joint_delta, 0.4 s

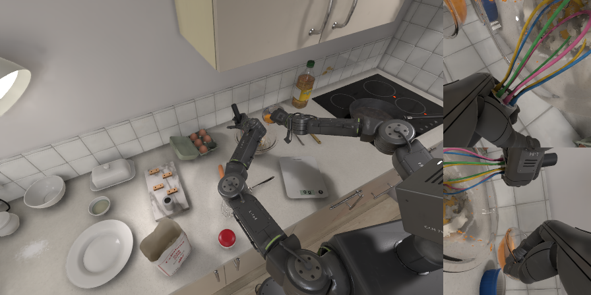R joints 102 9 -114 67 42 -41 41, 732 6 125, 59 -29 -76, 68 68 27, 0, tips 15 31 105, 17 43 106, 4 40 103, -10 41 102, -22 46 92. L joints 77 23 -72 62 22 -55 -23, 774 210 111, 57 71 -41, -70 69 21, 9, tips 13 -2 105, 17 -25 71, 5 -23 65, -7 -20 63, -14 -28 82. Torso joints 679. Base. Camera 10 398 836, 65 -11 -75, -20 -98 -4

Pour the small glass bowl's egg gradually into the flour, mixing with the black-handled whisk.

R501501500503498499502500t501524490i499485494m500498499r500499499l499499499 L500501502504505493499499t499499500i500501498m500500499r500500497l502501499 B500500500
